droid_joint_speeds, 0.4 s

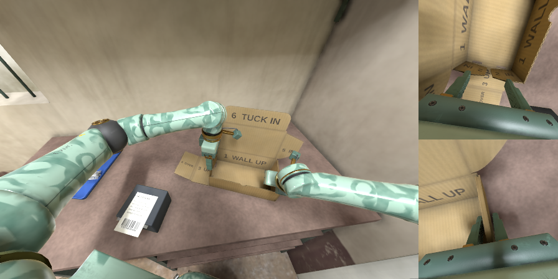R joints 82 38 -103 115 62 -89 115, 497 -149 882, 54 -3 -84, 1 -100 4, 20. L joints 78 27 -77 93 112 -115 12, 494 107 936, 0 -2 -100, -100 0 0, 73. Torso joints 335. Base. Head 15 43. Camera 145 23 1377, 70 19 -68, 27 -96 0

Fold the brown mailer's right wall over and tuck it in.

[-0.05, -0.05, -0.03, -0.07, -0.04, -0.03, 0.01, 0.82, 0.00, 0.00, 0.00, -0.01, 0.00, 0.00, -0.01, 0.34, -0.001, 0.000, 0.000, 0.000, 0.00, 0.00]
